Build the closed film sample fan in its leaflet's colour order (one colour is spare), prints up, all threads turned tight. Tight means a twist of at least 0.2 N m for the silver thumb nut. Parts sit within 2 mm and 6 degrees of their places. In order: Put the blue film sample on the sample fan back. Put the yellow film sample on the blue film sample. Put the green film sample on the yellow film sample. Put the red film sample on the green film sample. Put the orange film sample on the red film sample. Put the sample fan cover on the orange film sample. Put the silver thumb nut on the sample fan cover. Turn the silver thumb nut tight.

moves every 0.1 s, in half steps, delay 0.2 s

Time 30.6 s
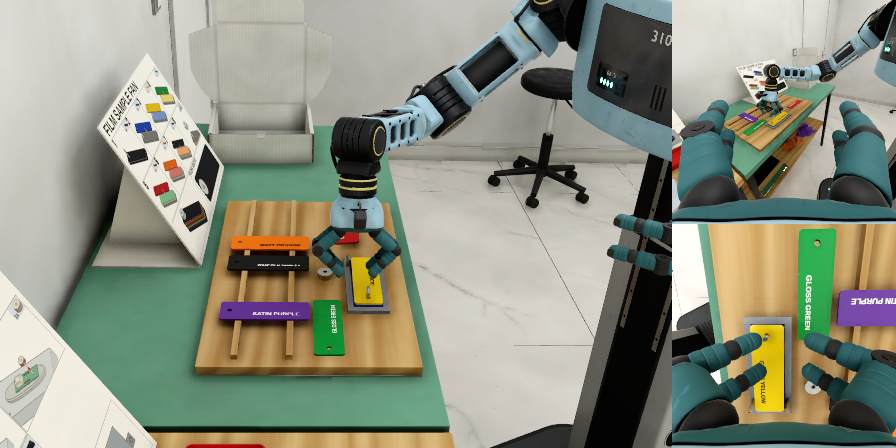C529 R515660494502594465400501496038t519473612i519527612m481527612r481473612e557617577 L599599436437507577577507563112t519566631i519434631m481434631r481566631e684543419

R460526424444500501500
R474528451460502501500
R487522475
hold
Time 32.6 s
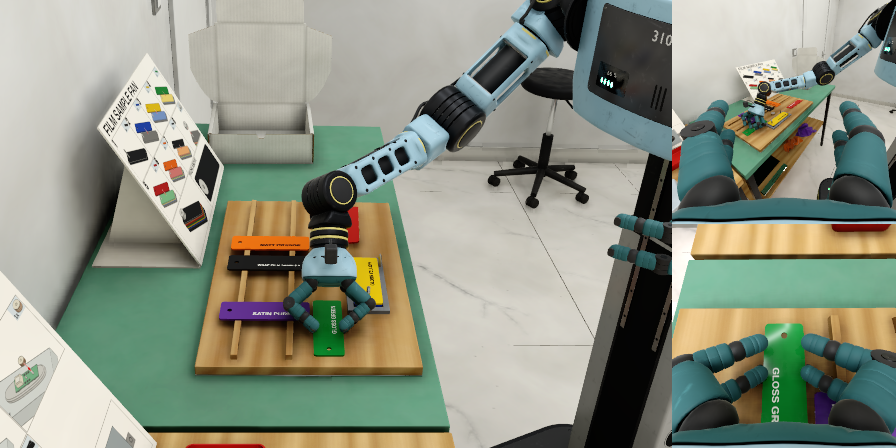C529 R507670472503575433400500496027t519479609i519523609m481525610r481476610e560616562 L599599436437507577577508563112t519566631i519434631m481434631r481566631e684543419

Rt500511493i500485490m500484490r500516490
R502500504t500508496i500488493
R502490508t500495503i500506505m500495500r500505500
R504474516t500493503
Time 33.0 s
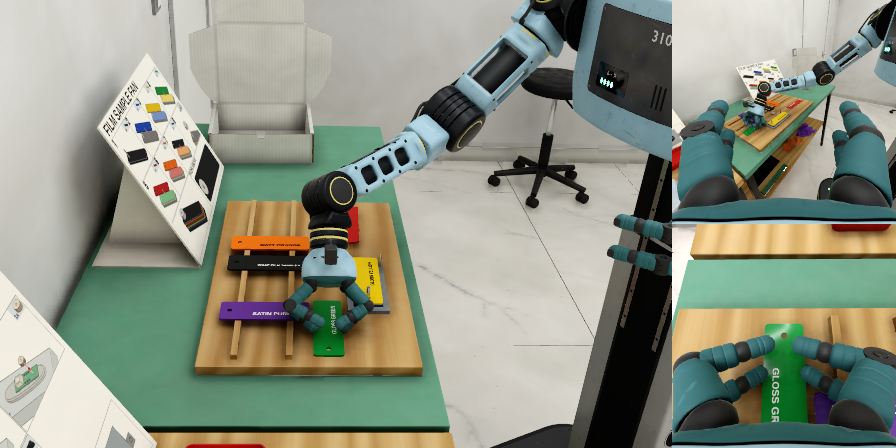C529 R507671472503575433400500496007t519487606i519511602m481524609r481476609e560616562 L599599436437507577577507563112t519566631i519434631m481434631r481566631e684543419

R509452543m500494499r500506499
R517436570m500493498r500507498e501528590
R523436603m500492497r500508497
R529444623m500491496
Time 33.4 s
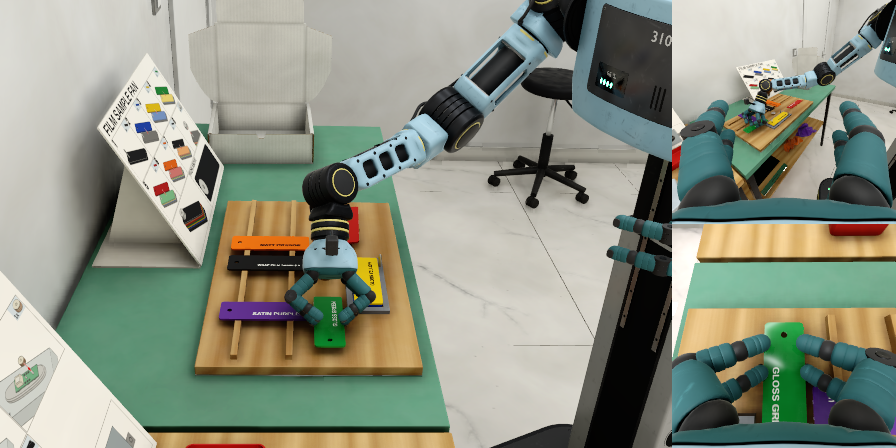C529 R508665477502575433400500496023t519480609i519519609m481524611r481476611e560619569 L599599435437507577577507563112t519566631i519434631m481434631r481566631e684542419

R533462634499500498500r500509496
R532478632m500490495r500510495
R528492612m500489495
R522496584m500489494r500511494
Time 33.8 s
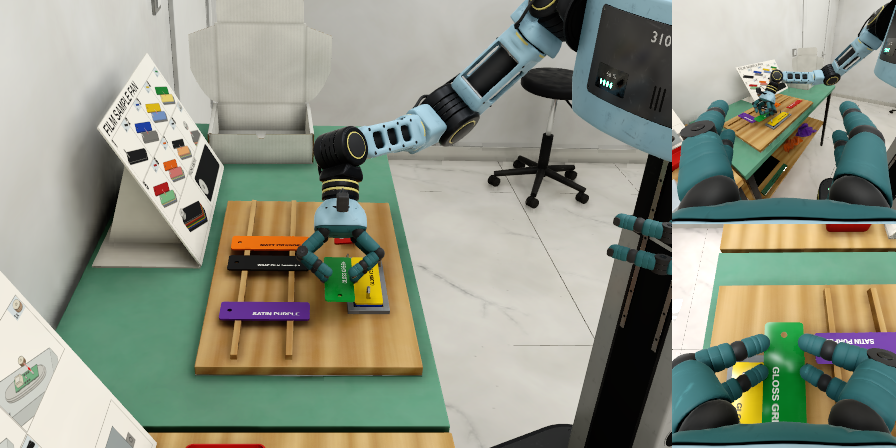C529 R512658496502574433400499497024t519480609i519520609m481524611r481476611e563623589 L599599436437507577577507563112t519566631i519434631m481434631r481566631e684543419

R514498552m500488494r500512494
Rm500487493r500513493
R502500512
Rm500486492r500514492
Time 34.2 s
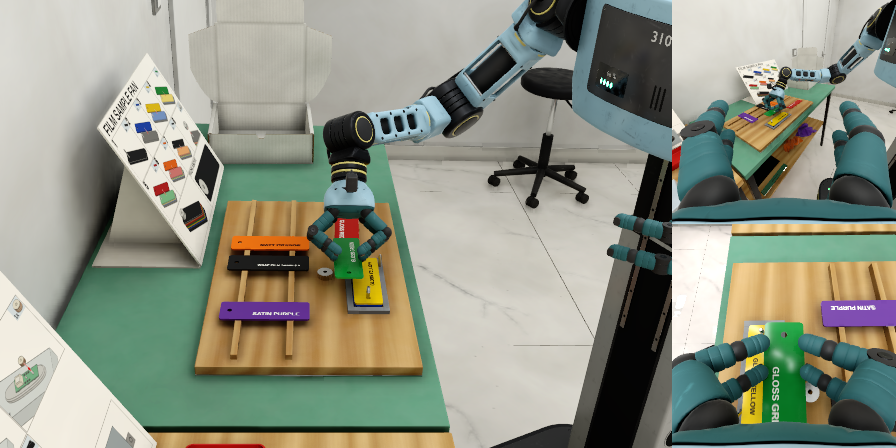C529 R515658506502574433400500497024t519480609i519520609m481524611r481476611e566624598 L599599436437507577577507563112t519566631i519434631m481434631r481566631e684543419

Rm500485491r500515491
hold
Rm500484490r500516490
Rr500516489
Rm500483489r500517489
Rm500482488r500518488
hold
R508498498503500501500m500481487r500519487
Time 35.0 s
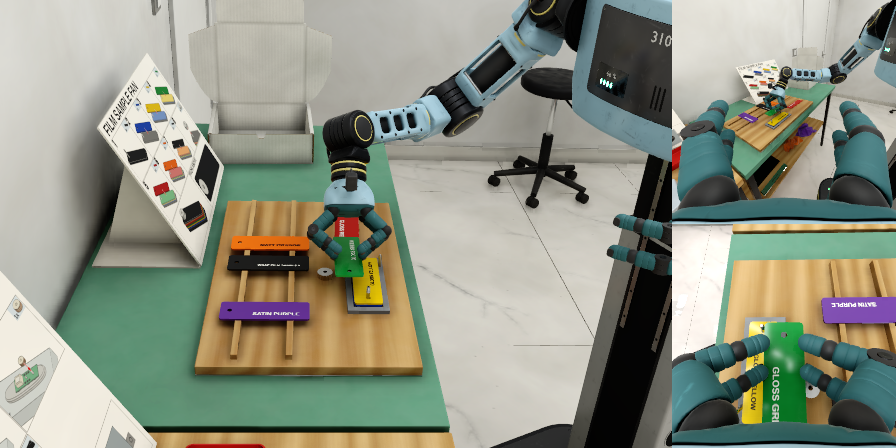C529 R515658506503574433400500496024t519480609i519520609m481524611r481476611e566624598 L599599436437507577577507563112t519566631i519434631m481434631r481566631e684543419

R517498493m500481486r500519486
R529502487505500502500m500480485
R538506482507500501500r500520485
R540512481509502500500m500479484r500521484
R536514483509500500500
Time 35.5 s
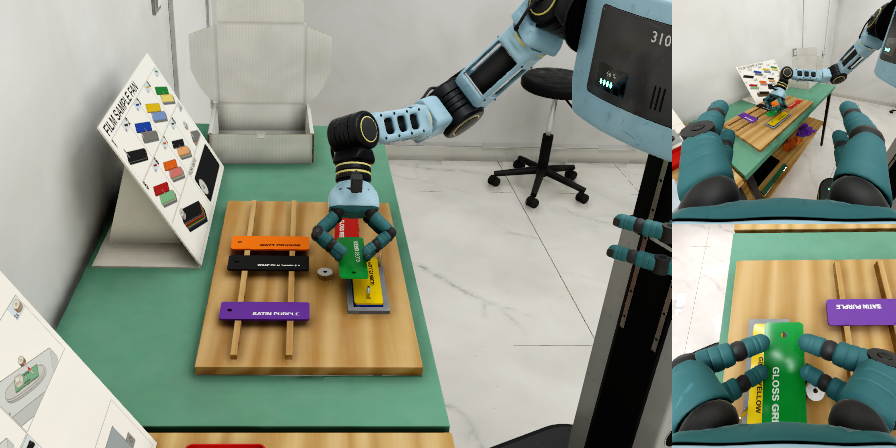C529 R518658505502576435400500496024t519480609i519520609m481524611r481476611e567624598 L599599436437507577577507563112t519566631i519434631m481434631r481566631e684543419

R526514489m500479483r500522483
R515512494m500478482r500522482
R506514499
R504516503m500477481r500523481
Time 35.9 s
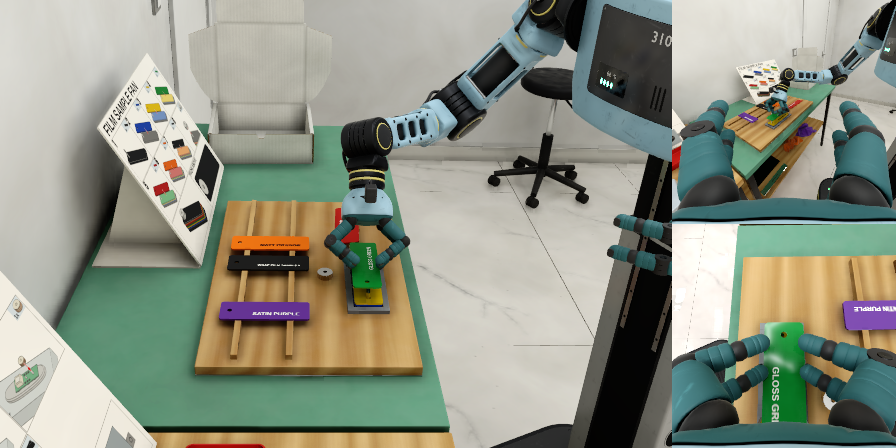C529 R522660502502578438400500497024t519480609i519520609m481524611r481476611e568625597 L599599436437507577577507563112t519566631i519434631m481434631r481566631e684543419

R502518504r500523480
R501518502m500476480r500524480
R501516502
R501514502
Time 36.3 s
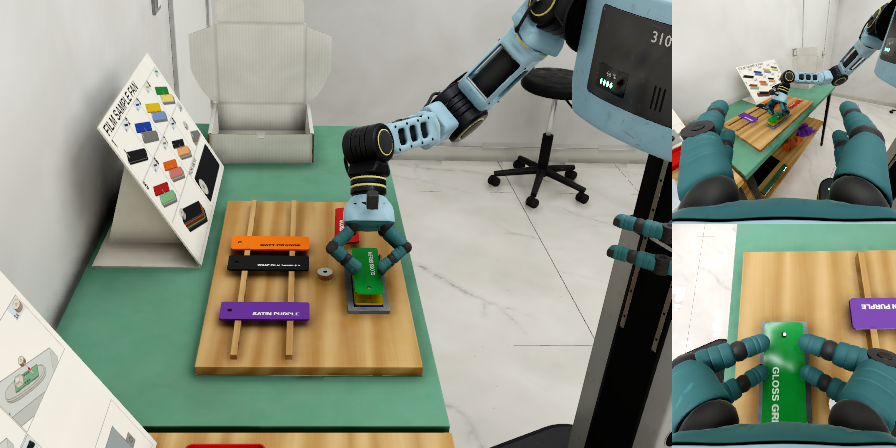C529 R523663502502579438400500496024t519480609i519520609m481524611r481476611e568626597 L599599436437507577577507563112t519566631i519434631m481434631r481566631e684543419

Rr500525479
Rm500475479
Rr500526479
hold
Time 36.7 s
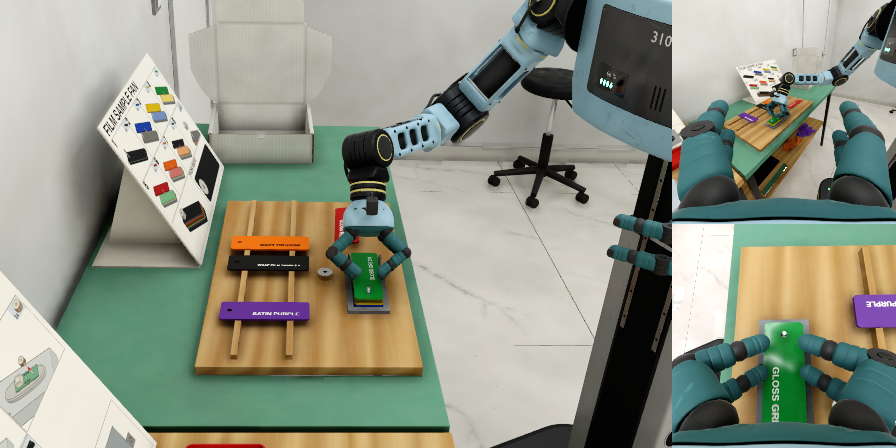C529 R523665502502579438400500496024t519480609i519520609m481524611r481476611e569626596 L599599436437507577577507563112t519566631i519434631m481434631r481566631e684543419

Rm500474478r500526478
Rr500527478
Rt500494501i500506501m500477481r500523481
R499502503t500486508i500517510m500482496r500519496
R499506503t500487508i500516510m500484499r500517499
R501508502t500489507m500485500r500515500
R501510502t500494504m500488500r500513500
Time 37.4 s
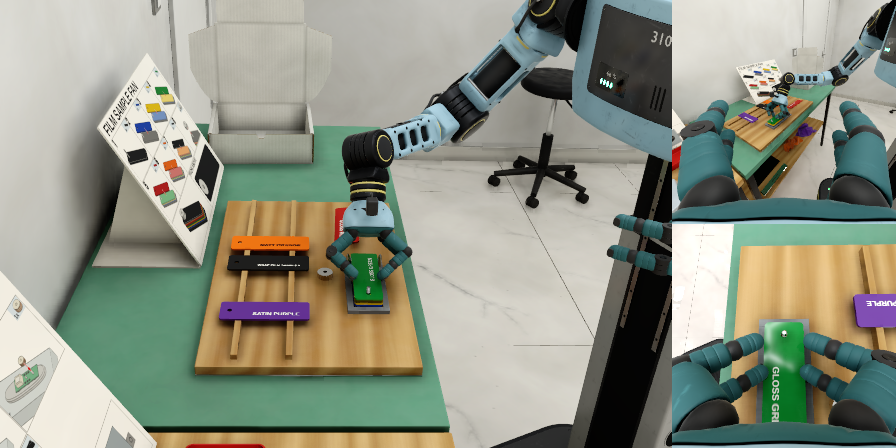C529 R523665502502579438400500496041t519472614i519529614m481524613r481476613e569626596 L599599436437507577577507563112t519566631i519434631m481434631r481566631e684543419

Rm500490499r500510499
Rm500492499r500508499
Rm500495499r500505499
Rm500497500r500502500
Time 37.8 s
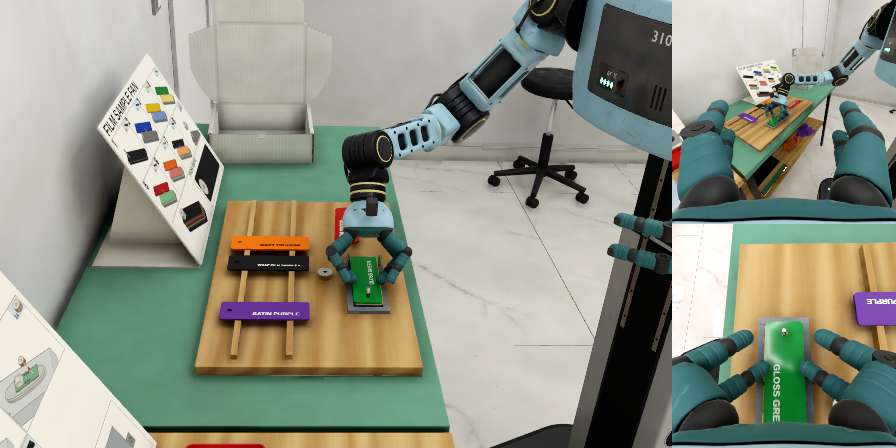C529 R523666502502579438400500497057t519463619i519537619m481524618r481477618e569626596 L600599436437507577577508563112t519566631i519434631m481434631r481566631e684543419

R501506502m500500501r500499501
R502504504m500502501r500497501
R503502505m500505501r500494501
R501500506m500507502r500492502
R501498506m500510502r500490502
Rm500511502r500491501
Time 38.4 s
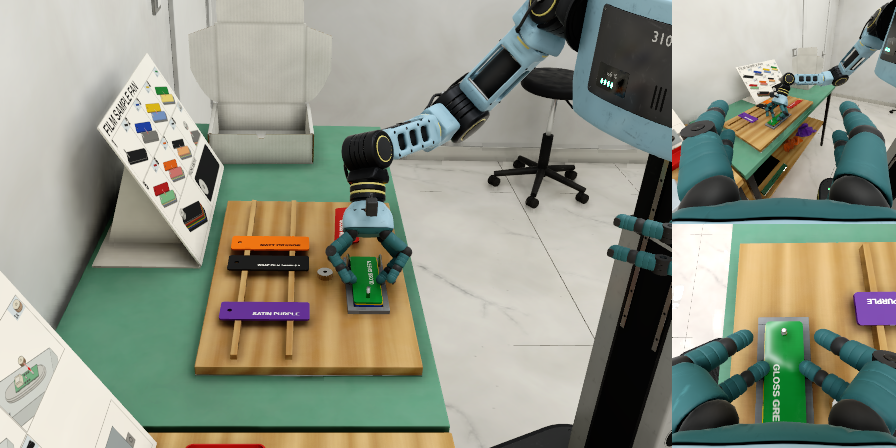C529 R523666503502579438400500496057t519463619i519537619m481525618r481475618e569626597 L599599436437507577577507563112t519566631i519434631m481434631r481566631e684543419

Rm500509501r500493500
Rm500505500
hold
hold
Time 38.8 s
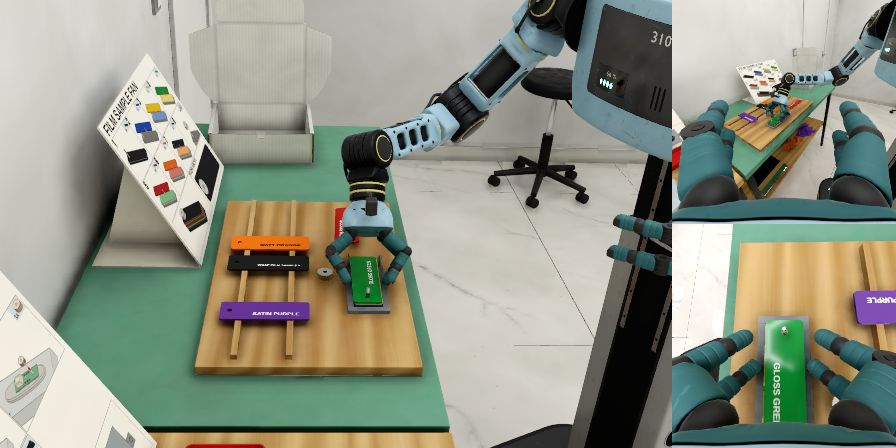C529 R523666503502579438400500496057t519463619i519537619m481534620r481466619e569626597 L599599436437507577577507563112t519566631i519434631m481434631r481566631e684543419

R501488502
R502476504t500508494i500492494m500493494r500507494
R502460504500496500500
R502454508503492501500t500507494i500493494m500493494r500507494
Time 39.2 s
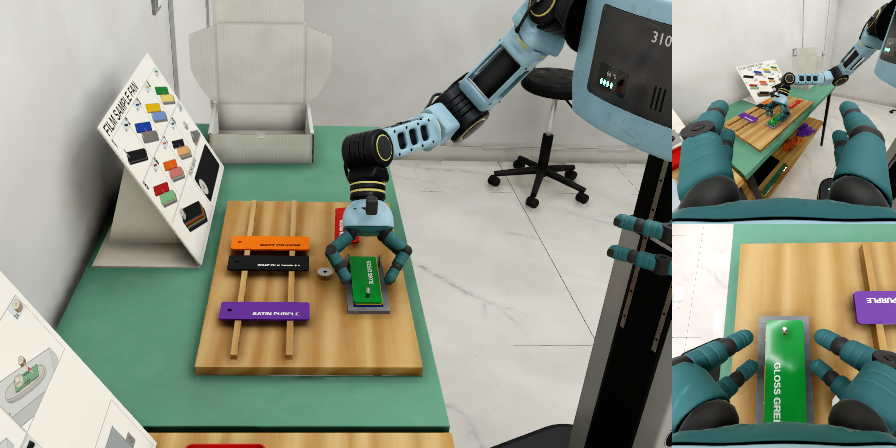C529 R523664503502578438400500496054t519465618i519535618m481536619r481465618e569626597 L599599436437507577577507563112t519566631i519434631m481434631r481566631e684543419

R502460512504480503500t500501500i500500499m500499500r500501500
R503474519506468503500t500504498i500494498m500494498r500507498
R502488526509454504500t500501499i500498498m500498498r500502498
R504496532512440505500t500504498i500493497m500493497r500507497
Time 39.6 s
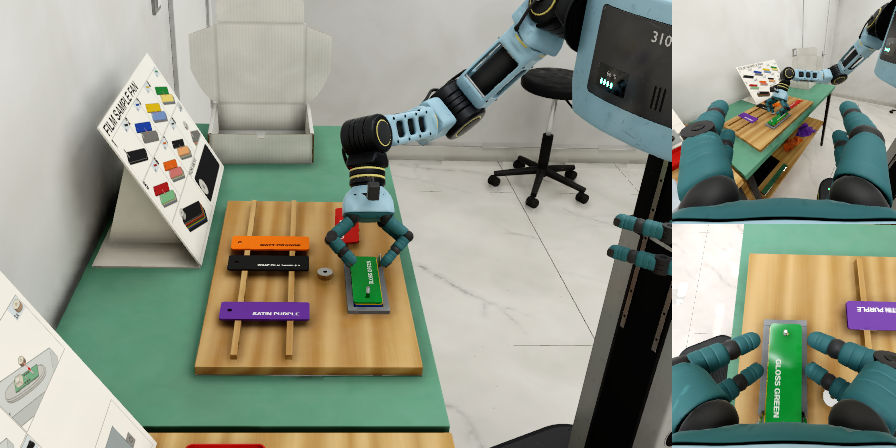C529 R523659504506580440401499488042t519471614i519529614m481529614r481471614e566624598 L599599436437507577577507563112t519566631i519434631m481434631r481566631e684543419

R506498540513426507500t500508496i500488494m500488494r500511494
R507500551515414510500t500499500i500502500m500501500r500498500
R505500561516406514500
R504502568516400517500m500507502r500493502
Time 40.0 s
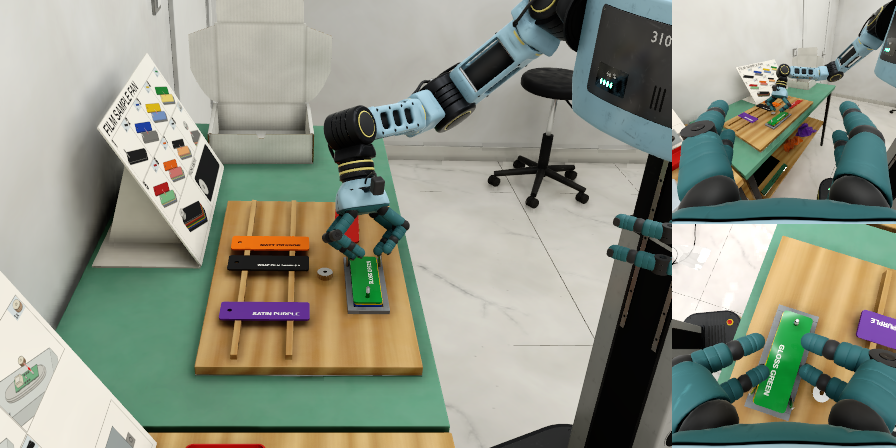C529 R524658510523584450411497454026t519478610i519520609m481520610r481480610e560620596 L599599436437507577577507563112t519566631i519434631m481434631r481566631e684543419

R503502573512398518500
R502502576510396519500
R499502580507396521500
R499502582505396522500
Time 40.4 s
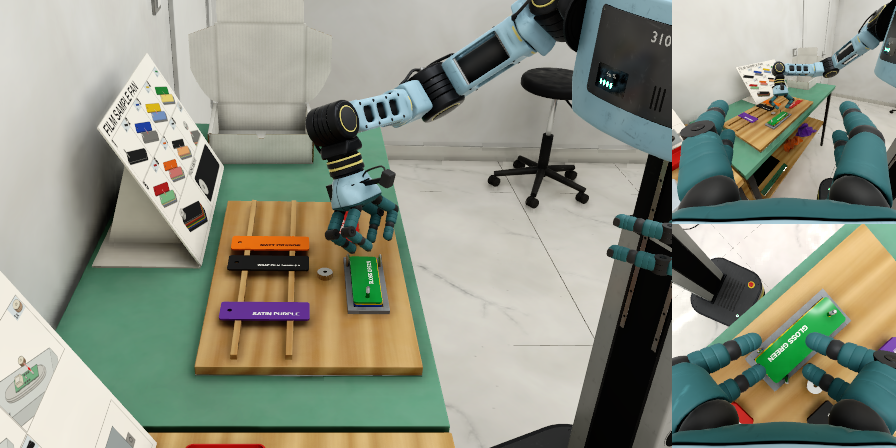C529 R525659521535590472448494415039t519472612i519527612m481527612r481473612e555614595 L599599436437507577577507563112t519566631i519434631m481434631r481566631e684543419

R495502584501396522500
R493502585499396523500
R491502584493396522500
R488504584491396521500
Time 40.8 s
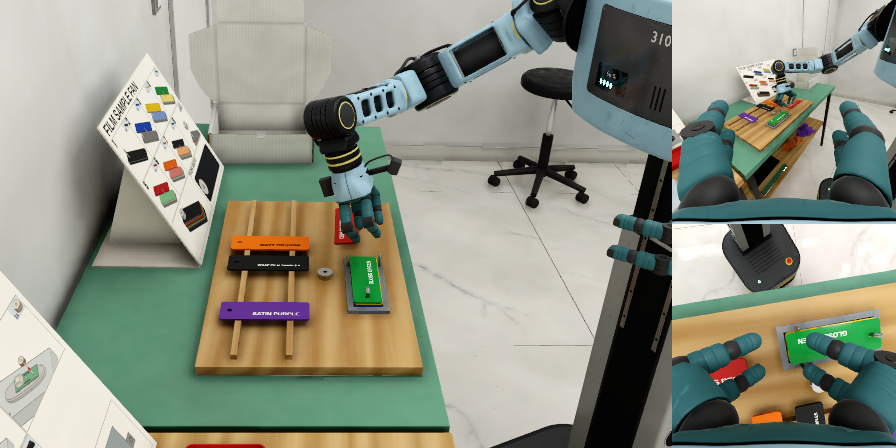C529 R524660534533594493501492400039t519472612i519527612m481527612r481473612e553610599 L599599436437507577577507563112t519566631i519434631m481434631r481566631e684543419

R487504582488398520500
R484504581486398516500
R481502580483398516500
R480504577482398512500
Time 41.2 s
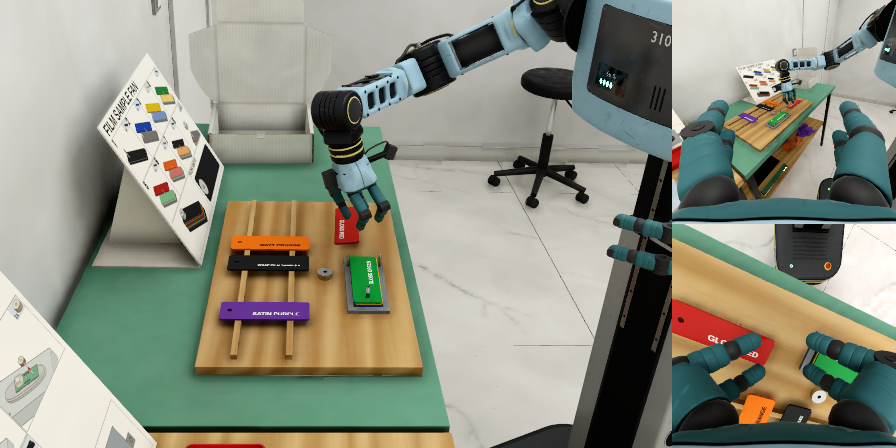C529 R522660545524597502548490413039t519472612i519527612m481527612r481473612e553607605 L599599436437507577577507563112t519566631i519434631m481434631r481566631e684543419

R479504570481400510500
R479504563481406508500
R481504553484416504500
R482508543485428501500
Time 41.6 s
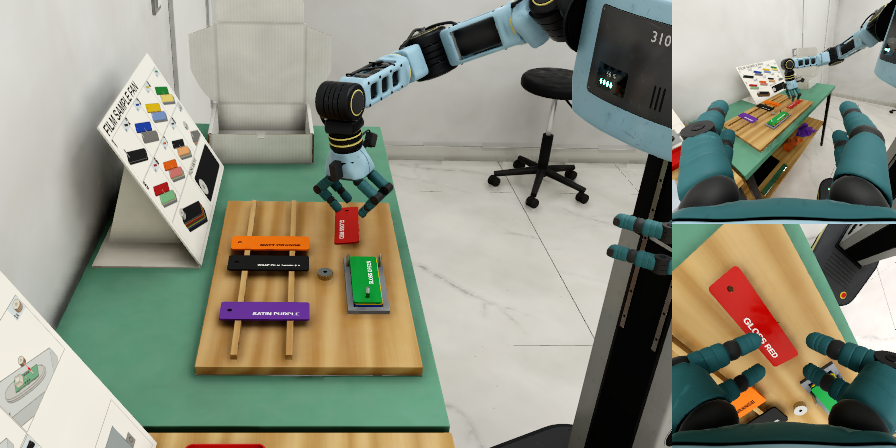C529 R518661558515599503590487457039t519472612i519527612m481527612r481473612e556601617 L599599436437507577577507563112t519566631i519434631m481434631r481566631e684543419

R487520534488442499500
R489530526491456500500
R493532517493470499500
R497528511496482500500
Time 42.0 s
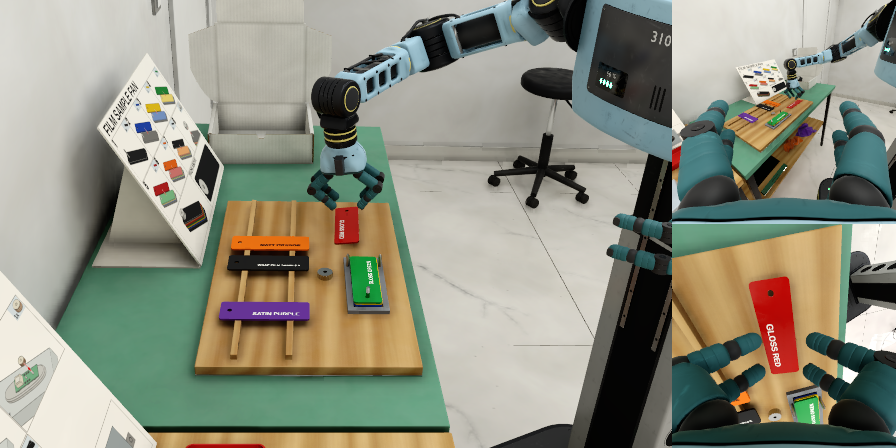C529 R515664564514599501599486492039t519472612i519527612m481527612r481473612e557599621 L599599436437507577577507563112t519566631i519434631m481434631r481566631e684543419

R498520505
R502510504498496501500
hold
hold
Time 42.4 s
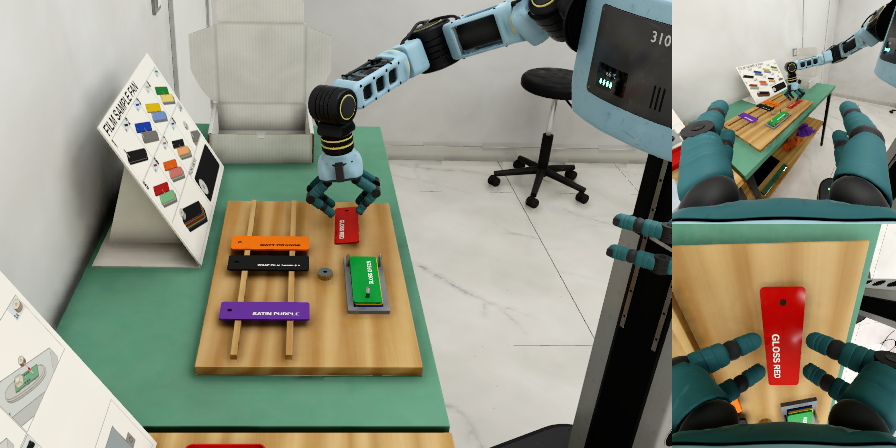C529 R514667565515599500599485500039t519472612i519527612m481527612r481473612e557600621 L599599436437507577577507563112t519566631i519434631m481434631r481566631e684543419

hold
R502506492
R503514485499502503500
R505522475
R506528472499504503500
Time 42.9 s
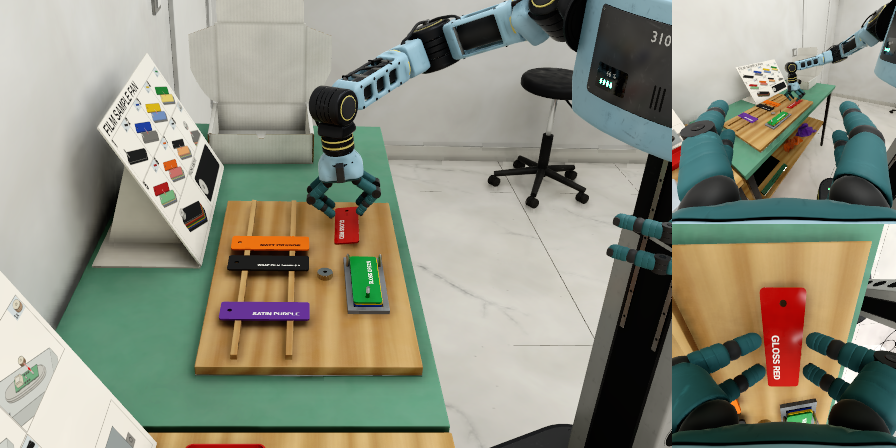C529 R515668564514599500599486500039t519472612i519527612m481527612r481473612e557600620 L599599436437507577577507563112t519566631i519434631m481434631r481566631e684543419

R505528475
R504526482t500503497i500497497m500497497r500503497
R503518489t500508497i500497498m500493497r500503498
R503512496t500503498i500497498m500498498r500503498
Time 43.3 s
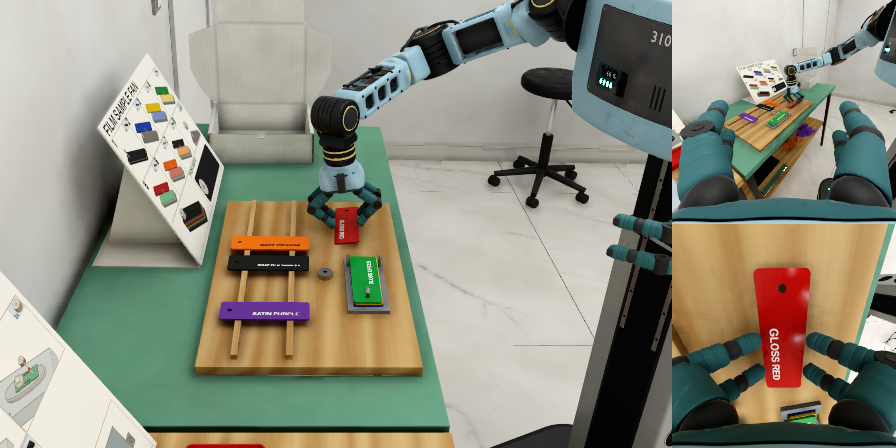C529 R515672560513599499599487498039t519472612i519527612m481527612r481473612e557603617 L599599436437507577577507563112t519566631i519434631m481434631r481566631e684543419

Rt500499500i500496499m500497499r500504499
Rt500503498m500495497
Rt500509495i500489494m500488493r500511494
Rt500513492i500482490m500482488r500518489
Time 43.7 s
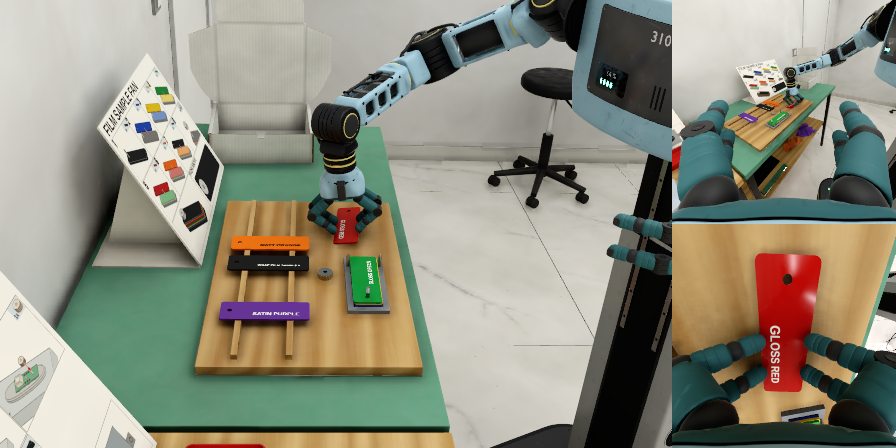C529 R515674559513599499599487498033t519476610i519525610m481524610r481475610e557604617 L599599436437507577577508563112t519566631i519434631m481434631r481566631e684543419

Rt500515491i500480488m500480486r500520487
hold
R501500502i500480487
R501490502498502501500
R501476502498506501500
R498456501499520503500
R498444501501538502500
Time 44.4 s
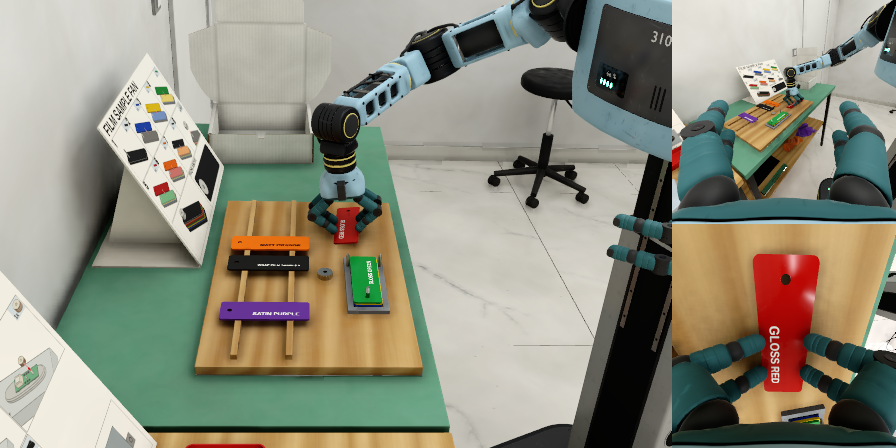C529 R515673559513599499599487497032t519476609i519525610m481524610r481475610e557603617 L599599436437507577577507563112t519566631i519434631m481434631r481566631e684543419

R496446502501564502500e500478518
R493458504501586502500
R490474507502610504500
R491488509502628504500
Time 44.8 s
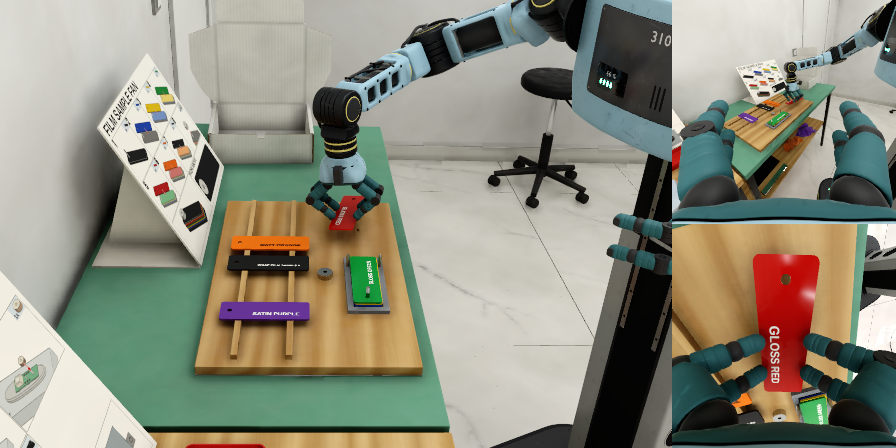C529 R514665559511599496595489470032t519476609i519525610m481524610r481475610e557600620 L599599436437507577577507563112t519566631i519434631m481434631r481566631e684543419

R492494511505638504500
R495498512504644503500
R495498512505646502500
R498500505505646502500
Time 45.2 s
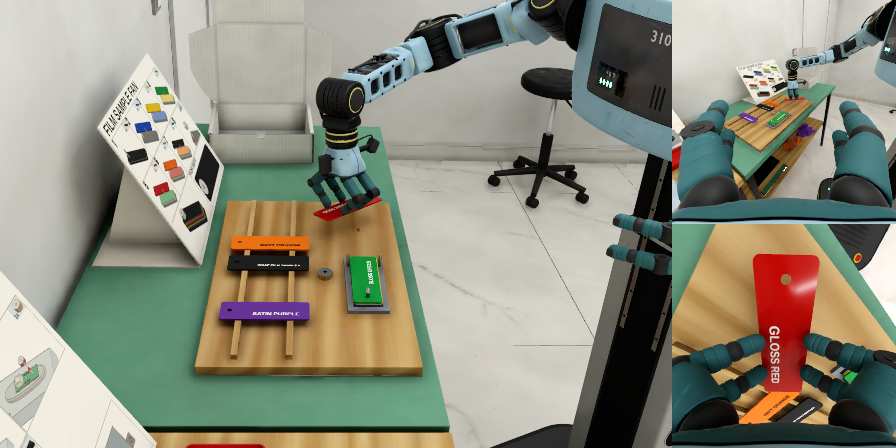C529 R513663560505600492561491421032t519476609i519525610m481524610r481475610e559600622 L599599436437507577577507563112t519566631i519434631m481434631r481566631e684543419

R500500482506646499500
R501500452506646499500
R505500411505646497500
R507498376505646497500
